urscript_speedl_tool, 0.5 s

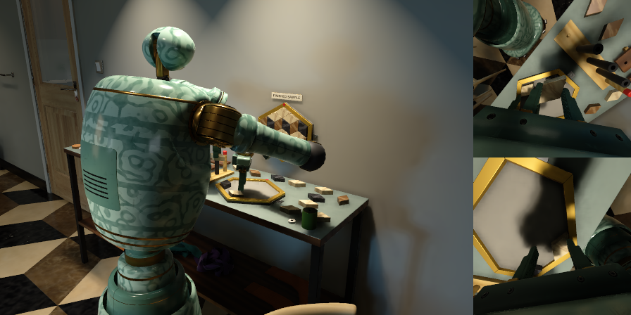R 22 490 1263, -9 100 1, -13 0 -99, 56. L -75 389 1337, 0 100 0, 17 0 99, 37. Base. Camera 1305, 0 29 96, 100 0 0

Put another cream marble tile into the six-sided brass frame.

speedl(in_tool([0.159, -0.113, -0.039, 0.00, 0.33, -0.17]), a=5) # right
rq_move(125) # right
speedl(in_tool([-0.072, -0.041, 0.064, 0.00, 0.00, 0.00]), a=5) # left
rq_move(188) # left
set_base([0.000, 0.000, 0.000])
